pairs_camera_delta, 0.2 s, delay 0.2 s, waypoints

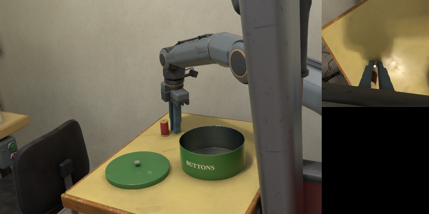R 54 77 1453, 4 89 45, 43 39 -81, 16. Camera 629, -9 -93 -37

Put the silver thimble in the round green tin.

position x=-2 y=-47 z=-26 rotation rx=-0.3 ry=-0.2 rz=-0.1 grip=-16
